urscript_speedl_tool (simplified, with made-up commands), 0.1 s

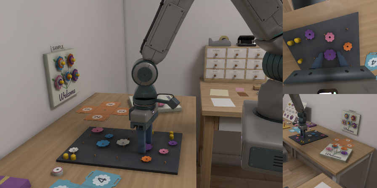R 3 351 648, -1 100 0, -35 0 -93, 45. Base. Camera 1175, -1 28 96, 100 2 0

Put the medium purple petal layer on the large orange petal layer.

speedl(in_tool([0.000, 0.000, 0.000, 0.00, 0.00, 0.00]), a=5)
rq_move(160)
set_base([0.000, 0.000, 0.00])
